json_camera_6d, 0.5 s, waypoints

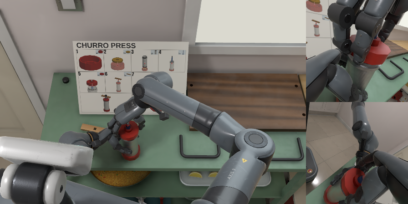R -81 92 1196, 1 55 83, -97 22 -14, 62, tips 17 8 124, 27 87 125, 6 87 125, -13 40 64. L -77 147 1277, 76 51 41, -26 81 -53, 47, tips 17 -14 124, 26 -76 124, 6 -80 125, -14 -43 56. Base. Camera 1223, 0 -55 -84
{"right": {"position": [-0.081, 0.092, 1.196], "rotation": [0.258, 0.804, -0.536, -0.966, 0.219, -0.136], "gripper": 0.062, "thumb": [0.017, 0.008, 0.124], "index": [0.027, 0.087, 0.125], "middle": [0.006, 0.087, 0.125], "ring": [-0.013, 0.040, 0.064]}, "left": {"position": [-0.077, 0.147, 1.277], "rotation": [0.600, -0.296, -0.743, -0.261, 0.806, -0.531], "gripper": 0.047, "thumb": [0.017, -0.014, 0.124], "index": [0.026, -0.076, 0.124], "middle": [0.006, -0.080, 0.125], "ring": [-0.014, -0.043, 0.056]}, "base": [0.000, 0.000, 0.000]}

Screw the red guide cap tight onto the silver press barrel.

{"right": {"position": [-0.080, 0.091, 1.198], "rotation": [-0.571, 0.686, -0.451, -0.821, -0.477, 0.314], "gripper": 0.047, "thumb": [0.018, 0.030, 0.122], "index": [0.026, 0.074, 0.125], "middle": [0.006, 0.075, 0.123], "ring": [-0.013, 0.040, 0.059]}, "left": {"position": [-0.078, 0.147, 1.277], "rotation": [0.600, -0.297, -0.743, -0.260, 0.806, -0.532], "gripper": 0.033, "thumb": [0.019, -0.038, 0.119], "index": [0.027, -0.064, 0.122], "middle": [0.004, -0.065, 0.122], "ring": [-0.013, -0.042, 0.057]}, "base": [0.000, 0.000, 0.000]}
